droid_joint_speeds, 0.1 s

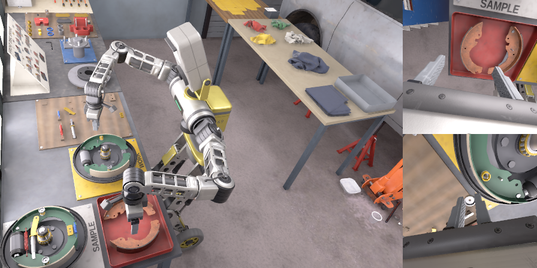R joints 106 28 -103 93 -76 84 -96, 460 -98 130, 0 0 -100, 36 93 0, 19. L joints 126 72 -113 86 -80 103 10, 421 454 205, 0 0 -100, -7 -100 0, 90. Torso joints 364. Base. Camera 572 998 1165, -38 -62 -68, -91 36 18

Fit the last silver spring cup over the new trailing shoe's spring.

[-0.02, -0.30, 0.06, -0.03, 0.01, -0.02, 0.28, 1.00, 0.00, 0.00, 0.00, 0.01, 0.00, 0.00, 0.01, 0.18, 0.000, 0.000, 0.000, 0.00]
